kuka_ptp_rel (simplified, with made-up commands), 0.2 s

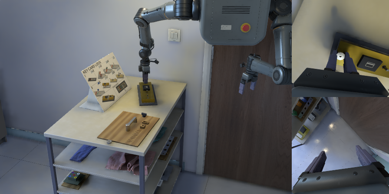R joints -34 6 -20 123 33 -82 127, 236 -176 107, 9 7 -99, 63 -78 1, 94. L joints 70 48 -125 61 -40 9 -142, 464 487 55, 0 0 -100, -96 -27 0, 24. Torso joints 608. Base. Camera -1853 307 1040, 90 7 -43, 7 -100 -1

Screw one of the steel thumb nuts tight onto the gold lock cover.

L: PTP_REL {A1 0.65, A2 -0.25, A3 -1.49, A4 0.21, A5 0.80, A6 0.47, A7 -4.45}
L: GRIP(18.4)
